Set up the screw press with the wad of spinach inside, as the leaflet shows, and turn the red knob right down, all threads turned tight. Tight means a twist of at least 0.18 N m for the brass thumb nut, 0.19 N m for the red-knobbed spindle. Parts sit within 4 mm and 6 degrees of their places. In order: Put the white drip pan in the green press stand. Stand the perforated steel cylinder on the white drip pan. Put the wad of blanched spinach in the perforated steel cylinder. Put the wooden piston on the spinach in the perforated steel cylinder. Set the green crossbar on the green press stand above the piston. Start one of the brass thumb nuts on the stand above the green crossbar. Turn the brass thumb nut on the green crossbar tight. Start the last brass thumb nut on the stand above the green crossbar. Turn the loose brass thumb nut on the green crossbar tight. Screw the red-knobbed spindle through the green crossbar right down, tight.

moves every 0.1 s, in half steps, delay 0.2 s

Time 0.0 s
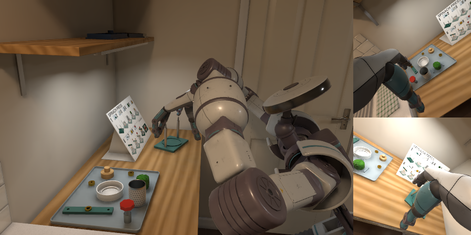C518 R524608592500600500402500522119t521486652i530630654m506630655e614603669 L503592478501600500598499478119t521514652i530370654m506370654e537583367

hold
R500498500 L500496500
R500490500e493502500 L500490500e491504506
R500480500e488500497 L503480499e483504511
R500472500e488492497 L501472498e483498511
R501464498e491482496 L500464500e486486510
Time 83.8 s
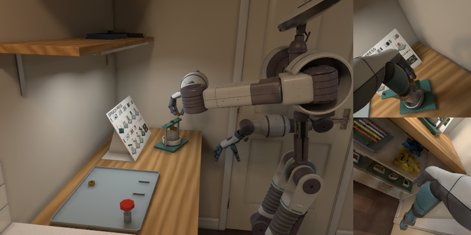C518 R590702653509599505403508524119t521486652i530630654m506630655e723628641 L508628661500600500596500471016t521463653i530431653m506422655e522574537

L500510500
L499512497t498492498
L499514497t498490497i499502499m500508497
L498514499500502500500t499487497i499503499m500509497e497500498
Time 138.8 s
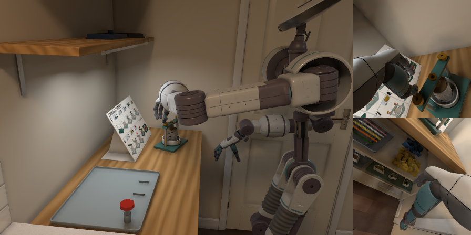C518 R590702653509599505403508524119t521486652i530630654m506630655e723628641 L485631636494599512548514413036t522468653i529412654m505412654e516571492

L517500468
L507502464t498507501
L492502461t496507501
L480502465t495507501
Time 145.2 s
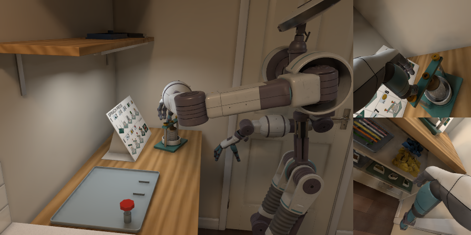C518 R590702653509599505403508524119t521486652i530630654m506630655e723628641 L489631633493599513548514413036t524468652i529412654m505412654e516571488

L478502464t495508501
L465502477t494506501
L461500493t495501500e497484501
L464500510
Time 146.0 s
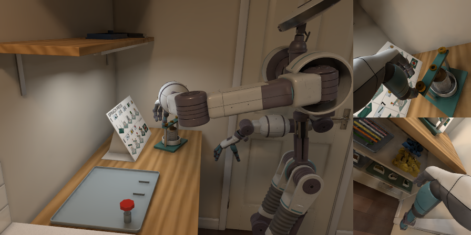C518 R590702653510599505403508524119t521486652i530630654m506630655e723628641 L481631628494599512548514413046t517478654i529412654m505412654e516569487

L520500535t506495499
L535502523t506498500
L540500508
L537500488t501502500e500500486
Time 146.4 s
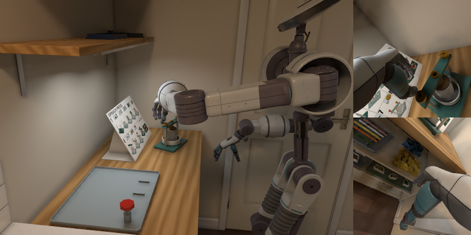C518 R590702653510599505403508524119t521486652i530630654m506630655e723628641 L482631636494599512548514413038t520470653i529412654m505412654e515570493

L528500476t499503500
L517500468
L507500464t497505501
L493500464t496505501
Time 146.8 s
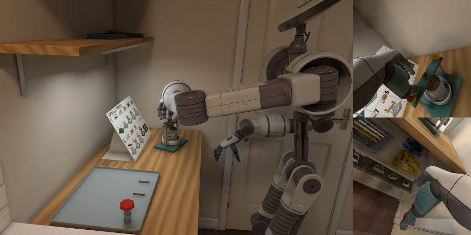C518 R590702653509599505403508524119t521486652i530630654m506630655e723628641 L489631633493599513548514413036t524468652i529412654m505412654e516570488

L483502464498500499500
L478504468492500497500t495503500
L486504478489494495500t495500500
L500506493489466491500t499499500e503526521
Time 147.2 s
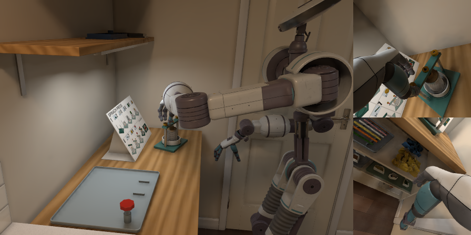C518 R590702653509599505403508524119t521486652i530630654m506630655e723628641 L488631626494599512548513413043t522475654i529412654m505412654e516569482

L514506504489434491500t501498500
L514504507491416492500t502498500
L503496507493410496500
L498500503495410497500e502516583
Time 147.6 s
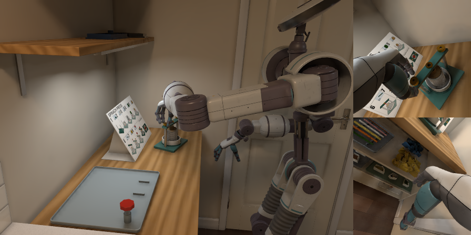C518 R590702653510599505403508524119t521486652i530630654m506630655e723628641 L489632624498600503573503432042t520474653i529412654m505412654e516575490

L498502503498418499500
L499498502499448502500
L502500501497480501500
hold
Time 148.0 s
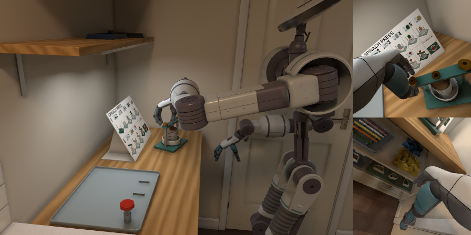C518 R590702653509599505403508524119t521486652i530630654m506630655e723628641 L489632624501600501599499485041t521473654i529412654m505412654e517579504

hold
L498502499t500497500i500501500m500501500
Lt500494500i500505500m500505500
L498502499t500491500i500508500m500508500
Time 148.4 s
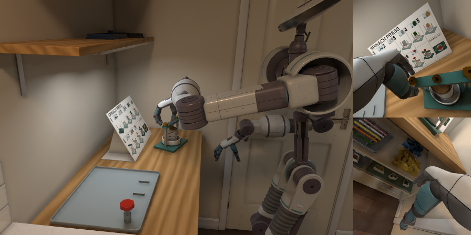C518 R590702653509599505403508524119t521486652i530630654m506630655e723628641 L489632624500600500599500489041t521473654i529412654m505412654e517579505

L500502500500502500500t500490500i500510500m500510500
L500500500500504500500t500495500m500505500
L500500500500508500500t500501499i500505500m500505500
L498502499500516500500t501493498i500504499m500501500
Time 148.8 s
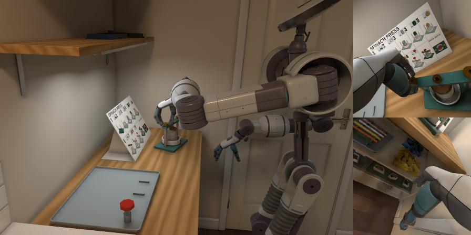C518 R590702653509599505403508524119t521486652i530630654m506630655e723628641 L489632624500600500599500488024t521465654i529420655m505421654e517579505

L498502499500526500500t502481494i500510496m501504498e496490473
L500500500500536500500t503470491i500517494m501507497
L500498500502544501500t503468489i500518493m500507496
L498498499502550501500i500519493m500507497e498488456
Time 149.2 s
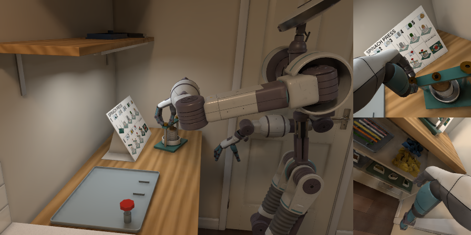C518 R590702653509599505403508524119t521486652i530630654m506630655e723628641 L489632624500600499597500474020t522464653i530422654m506424654e517577500

L498498499500552500500t502470489
L497498501501550498500
L499498502501550498500i499520493m501505498
L497498501503550499500e498484470
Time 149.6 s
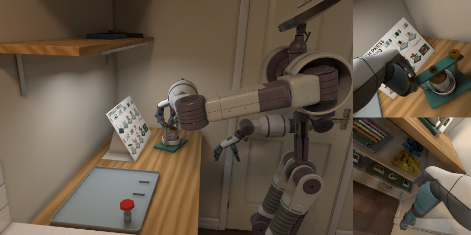C518 R590702653509599505403508524119t521486652i530630654m506630655e723628641 L489632624500600499582500442018t524462653i531421654m506426653e516575492

L497498501503548499500t498472490m501505498
L497498501501530498500
L498498503500512500500t496473490
hold
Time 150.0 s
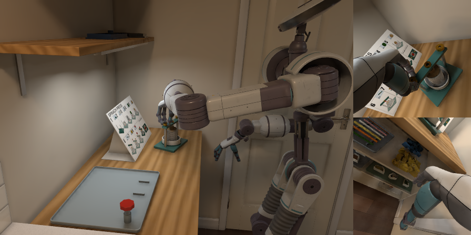C518 R590702653509599505403508524119t521486652i530630654m506630655e723628641 L489632624500600500558500419017t527461653i531422654m506426653e516572487

Lt494473490
L498498503501504498500
L499498502501522498500
L499498502500542500500
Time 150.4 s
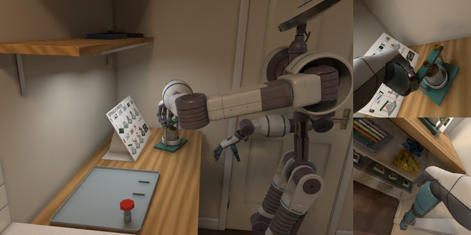C518 R590702653509599505403508524119t521486652i530630654m506630655e723628641 L489632624500600500556500417016t527461653i531422654m506426653e516572487

L499498502500552500500t493473490
L499498502500552500500
L498498503500534500500
Lt491474490
